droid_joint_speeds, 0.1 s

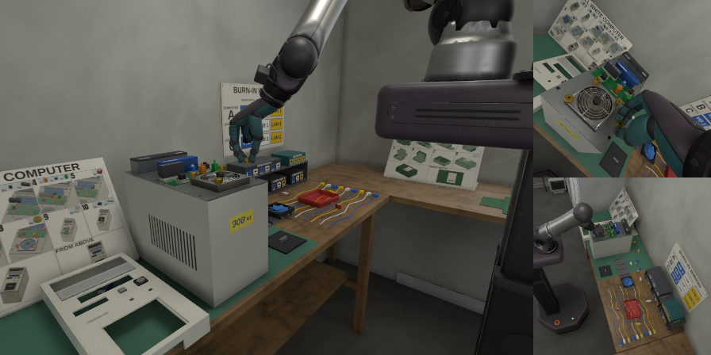R joints 25 49 51 132 46 -40 -61, 433 144 294, 0 1 -100, 98 22 0, 7, tips 15 36 124, 24 58 125, 6 58 126, -10 43 56, -22 42 51. Torso joints 893. Base. Camera -26 614 422, 63 -73 -26, -76 -65 0

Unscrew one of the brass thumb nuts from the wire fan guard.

[-0.11, 0.27, -0.12, -0.07, -0.13, -0.21, 0.16, 1.00, 0.000, 0.000, 0.000, 0.000, 0.000, 0.000, 0.000, 0.000, 0.000, 0.000, 0.000, 0.000, 0.000, 0.000, 0.000, 0.005, 0.000, 0.000, 0.00]
